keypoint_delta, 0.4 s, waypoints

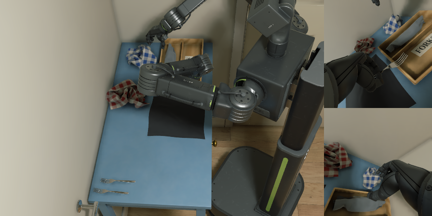R -118 1172 1253, 0 100 0, -87 0 49, 54, tips 13 6 105, 18 73 105, 3 73 105, -10 73 102, -23 75 92. L 11 1279 1099, 14 98 13, 97 -10 -24, 0, tips 15 -32 90, 16 -43 91, 5 -37 54, -8 -36 48, -18 -35 44. Base. Camera 2154, -6 79 60, 100 8 0

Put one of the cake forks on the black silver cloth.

R500498496504500498496500502t500500500i500499500m500500500r500499500l500499500 L500500496504500499496500501t500498499i500503498m500500500r500500500l501501500 B462527590
